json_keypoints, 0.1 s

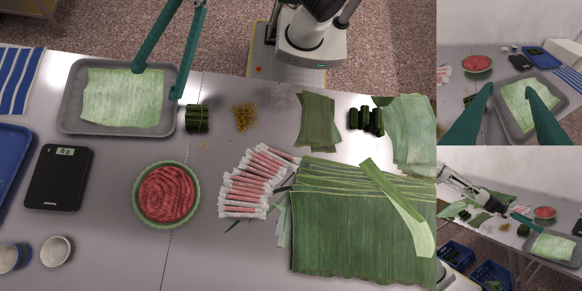R 664 -584 143, 63 -39 -68, -47 -88 7, 128. Camera 1057 -339 789, -31 -2 -95, -15 99 2
{"arm": {"points": [589.2, -537.9, 224.2, 698.9, -519.4, 137.7, 629.9, -649.5, 148.5]}}

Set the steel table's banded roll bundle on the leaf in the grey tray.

{"arm": {"points": [583.2, -511.9, 227.7, 685.5, -473.6, 138.7, 639.2, -613.5, 147.9]}}
